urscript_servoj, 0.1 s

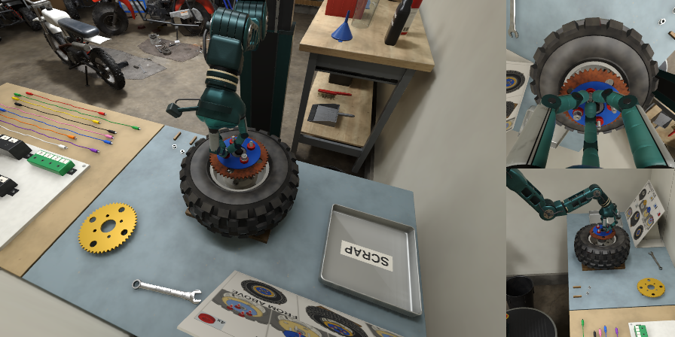R joints -5 28 84 -8 -73 -169, 598 30 221, 0 0 -100, -99 12 0, 7, tips 0 -12 151, 10 6 151, -10 6 151. Torso joints 835. Base. Camera 964 174 615, -63 -13 -77, -22 98 1
servoj([-0.0872, 0.4943, 1.4619, -0.1413, -1.2687, -2.9450])
rq_move(243)
set_thumb([0.000, -0.012, 0.151])
set_index([0.010, 0.006, 0.151])
set_middle([-0.010, 0.006, 0.151])
set_torso([0.835])
set_base([0.000, 0.000, 0.0000])

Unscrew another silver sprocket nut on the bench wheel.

servoj([-0.0889, 0.4960, 1.4606, -0.1484, -1.2711, -2.9340])
rq_move(255)
set_thumb([0.000, 0.001, 0.144])
set_index([-0.006, -0.004, 0.140])
set_middle([0.006, -0.004, 0.141])
set_base([0.000, 0.000, -0.0001])
